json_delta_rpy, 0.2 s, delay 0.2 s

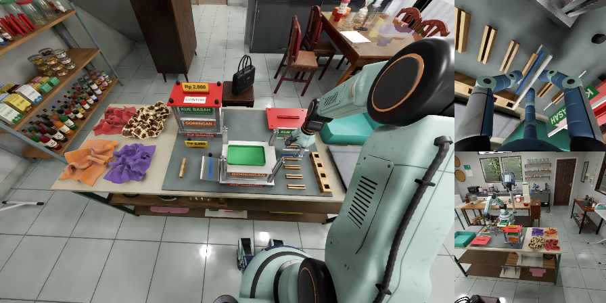R 467 -91 894, 1 1 -100, 100 1 1, 31, tips 0 -24 146, 20 11 146, -20 12 147. Base. Camera 43 213 1507, 55 3 -84, 5 -100 0

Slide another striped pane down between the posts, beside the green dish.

{"arm": {"grip": 0.12, "thumb": {"thumb_x": 0.0, "thumb_y": 3.8, "thumb_z": 0.0}, "index": {"index_x": -3.2, "index_y": -1.7, "index_z": 0.0}, "middle": {"middle_x": 3.3, "middle_y": -2.7, "middle_z": 0.1}}}
